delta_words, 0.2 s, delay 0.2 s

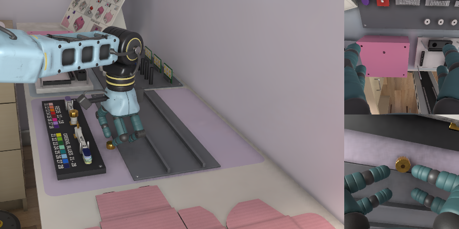R -84 426 735, 0 100 0, -54 0 84, 25, tips 19 -21 109, 19 20 110, -19 21 109, -19 -21 109. L -259 192 1292, 0 100 0, 38 0 -92, 112, tips 19 66 131, 19 -66 131, -19 -66 131, -19 66 131. Base. Camera 1216, 3 43 90, 100 -8 0

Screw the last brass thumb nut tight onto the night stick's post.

R left 1 down 7 away 2 close 6t500503498i500496498m500496498r500504498 L right 0 tipaway 0 B500500500
